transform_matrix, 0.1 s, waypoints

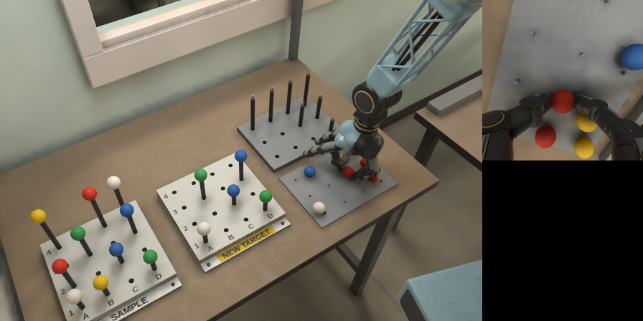R 585 115 831, 4 4 -100, 80 60 5, 24, tips 0 -25 175, 30 118 162, 0 22 177, -30 117 163. Base. Camera -72 576 1762, 63 -15 -76, -25 -97 -2
matrix: -0.604 0.796 0.039 0.585 0.797 0.602 0.038 0.115 0.007 0.053 -0.999 0.831; gripper: 0.024; thumb: 0.000 -0.025 0.175; index: 0.030 0.118 0.162; middle: 0.000 0.022 0.177; ring: -0.030 0.117 0.163
base: 0.000 0.000 0.000

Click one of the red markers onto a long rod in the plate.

matrix: -0.604 0.796 0.039 0.587 0.797 0.602 0.038 0.117 0.007 0.054 -0.999 0.856; gripper: 0.009; thumb: 0.000 -0.004 0.167; index: 0.030 0.108 0.170; middle: 0.000 -0.008 0.163; ring: -0.030 0.108 0.169
base: -0.001 0.000 0.000
